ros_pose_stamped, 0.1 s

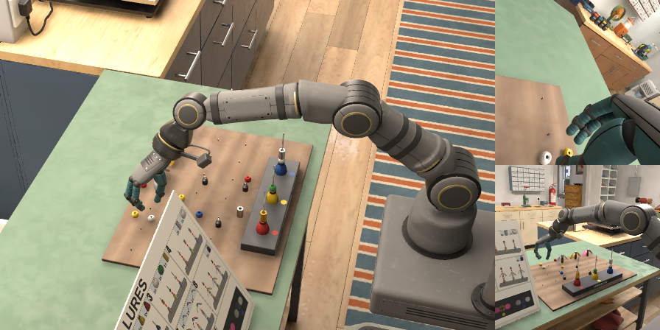R 646 151 66, 0 0 -100, 77 64 0, 23, tips 12 21 105, 20 57 105, 5 57 105. Base. Camera 215 1253 1232, 15 -72 -67, -97 -23 3
pose: {position: {x: 0.6462, y: 0.1512, z: 0.0659}, orientation: {x: -0.424, y: -0.906, z: 0.002, w: 0.000}}
gripper: {position: 0.0232}
thumb: {thumb_x: 0.0122, thumb_y: 0.0212, thumb_z: 0.1048}
index: {index_x: 0.0204, index_y: 0.0571, index_z: 0.1050}
middle: {middle_x: 0.0053, middle_y: 0.0570, middle_z: 0.1052}
base: {forward: 0.0000, left: 0.0000, turn_left: 0.000}

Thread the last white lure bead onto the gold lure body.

pose: {position: {x: 0.6462, y: 0.1517, z: 0.0604}, orientation: {x: -0.424, y: -0.906, z: 0.002, w: 0.000}}
gripper: {position: 0.0238}
thumb: {thumb_x: 0.0123, thumb_y: 0.0219, thumb_z: 0.1048}
middle: {middle_x: 0.0053, middle_y: 0.0578, middle_z: 0.1052}
base: {forward: 0.0001, left: 0.0001, turn_left: 0.000}
